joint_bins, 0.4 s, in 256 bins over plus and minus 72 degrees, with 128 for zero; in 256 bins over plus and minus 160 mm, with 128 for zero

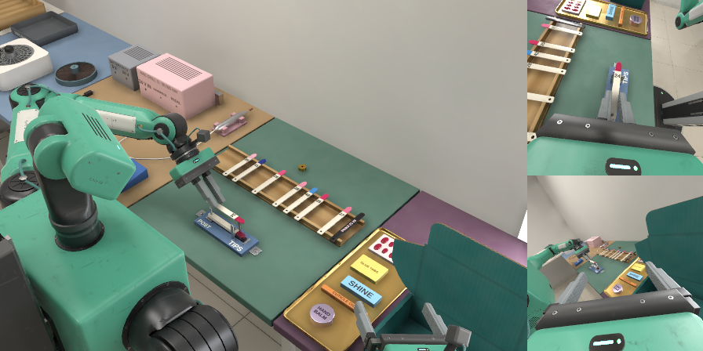R joints -6 41 65 126 -56 89 -14, 343 -440 241, 60 79 -14, 76 -61 -22, 110. L joints 88 63 -90 128 -67 48 -34, 443 119 82, 0 -73 -68, -100 -2 2, 13. Torso joints 478. Base. Camera -228 -728 1030, 54 55 -63, 70 -72 -3

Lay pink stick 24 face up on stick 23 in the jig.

128 128 128 128 128 128 128 255 127 128 128 128 127 127 128 21 128 128 128 128
